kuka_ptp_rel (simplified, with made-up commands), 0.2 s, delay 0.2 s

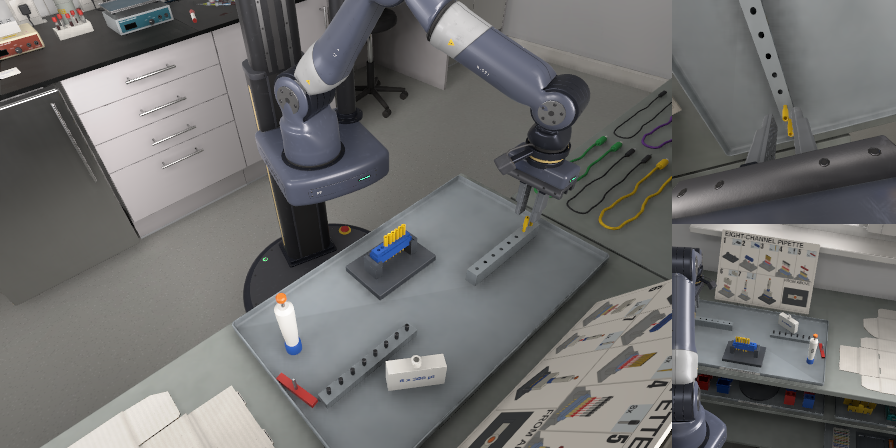R joints -28 47 66 0 67 -77, 539 255 90, -1 0 -100, -97 -26 1, 20. Torso joints 429. Base. Camera 990 -292 669, -69 25 -68, 41 91 -8

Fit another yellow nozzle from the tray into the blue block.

PTP_REL {A1 0.03, A2 0.54, A3 0.25, A4 0.00, A5 -0.79, A6 -0.03}
